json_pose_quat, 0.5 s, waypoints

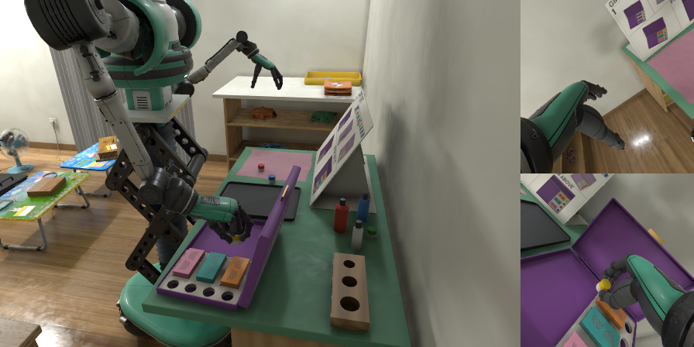R 295 -451 872, 29 6 -96, 94 16 30, 16, tips 15 32 124, 23 64 125, 5 61 124, -10 43 56, -22 42 51. L 329 420 1024, 0 1 -100, -98 18 1, 96, tips 15 12 123, 21 -106 124, 4 -106 125, -13 -107 122, -28 -104 102. Base. Camera 399 -1101 1358, -6 89 -45, 100 6 -2
{"right": {"position": [0.295, -0.451, 0.872], "rotation": [0.093, 0.637, 0.756, 0.118], "gripper": 0.016, "thumb": [0.015, 0.032, 0.124], "index": [0.023, 0.064, 0.125], "middle": [0.005, 0.061, 0.124], "ring": [-0.010, 0.043, 0.056], "little": [-0.022, 0.042, 0.051]}, "left": {"position": [0.329, 0.420, 1.024], "rotation": [0.001, -0.641, 0.768, 0.005], "gripper": 0.096, "thumb": [0.015, 0.012, 0.123], "index": [0.021, -0.106, 0.124], "middle": [0.004, -0.106, 0.125], "ring": [-0.013, -0.107, 0.122], "little": [-0.028, -0.104, 0.102]}, "base": [0.000, 0.000, 0.000]}

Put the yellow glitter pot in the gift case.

{"right": {"position": [0.292, -0.493, 0.871], "rotation": [0.103, 0.687, 0.711, 0.109], "gripper": 0.001, "thumb": [0.017, 0.044, 0.120], "index": [0.022, 0.054, 0.122], "middle": [0.006, 0.058, 0.123], "ring": [-0.010, 0.043, 0.055], "little": [-0.021, 0.041, 0.052]}}
